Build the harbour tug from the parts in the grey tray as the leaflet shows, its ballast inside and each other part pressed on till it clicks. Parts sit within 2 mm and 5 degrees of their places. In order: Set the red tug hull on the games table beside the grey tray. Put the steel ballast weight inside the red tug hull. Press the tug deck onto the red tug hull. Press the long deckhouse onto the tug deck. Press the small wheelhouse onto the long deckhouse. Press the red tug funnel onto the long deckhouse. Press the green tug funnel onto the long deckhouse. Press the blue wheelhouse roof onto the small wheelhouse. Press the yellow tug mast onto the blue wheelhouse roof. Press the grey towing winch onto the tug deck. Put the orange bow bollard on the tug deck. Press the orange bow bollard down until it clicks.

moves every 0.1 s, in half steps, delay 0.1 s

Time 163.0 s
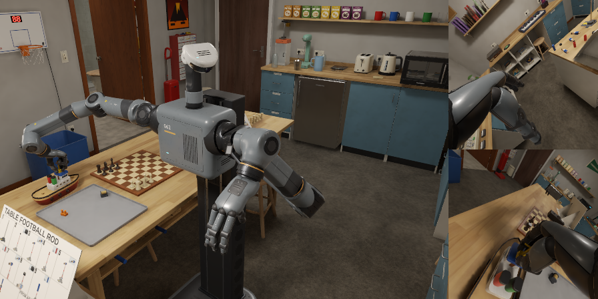C524 R295697621501600504549496587009t517533623i525559624m506558624r486543556e359612616 L503626414500600499561501579096t517513622i529394623m506393625r482393621e564645475

R497528501t505535483i498481492
R498528499
R500532500
R497536501
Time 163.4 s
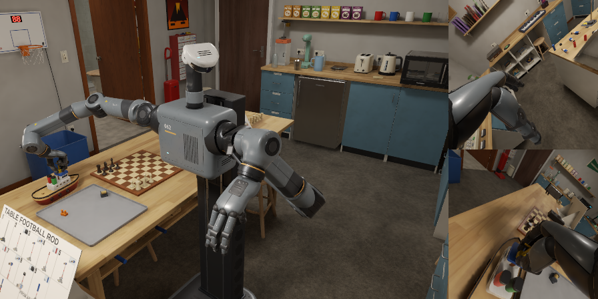C524 R295697621500600504549497587009t517533623i525559624m506558624r486543556e358613616 L504627414499600499561501579096t517513622i529394623m506393625r482393621e564645475

hold
hold
hold
R499528502 L488496504
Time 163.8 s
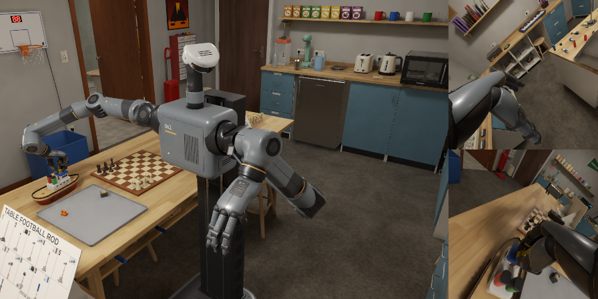C524 R295697621500600504549497587009t517533623i525559624m506558624r486543556e358613616 L504627414499600499561501579096t517513622i529394623m506393625r482393621e564645475

R499522502
R499514502
R499508502
R499502502
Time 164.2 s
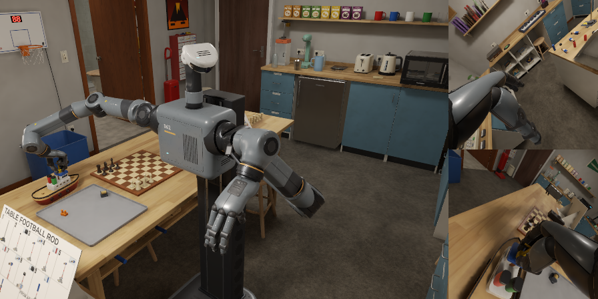C524 R295697621501600503549497587009t516533623i525559624m506558624r486543556e359612616 L503627414500600499561501579096t517513622i529394623m506393625r482393621e564645475

R499498502
R499496502
R500494500t505533484i499482492m500484491
Rt504526489i499486494m500487493
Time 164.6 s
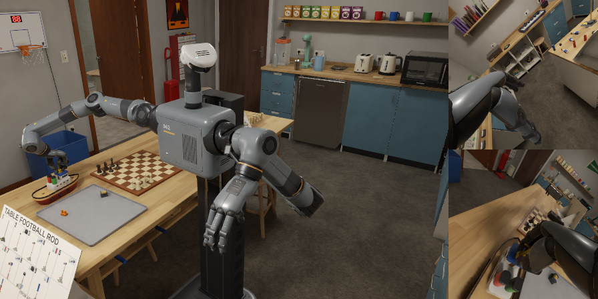C524 R295697621502600503548496587009t516533623i525559625m506558624r486543556e359611616 L502626414500600499561501579096t517513622i529394623m506393625r482393621e564645475

R501494498t504529488i499484494m500486493
Rt505532485i499482493m500484492
Rt505535482i498480491m500482490
hold
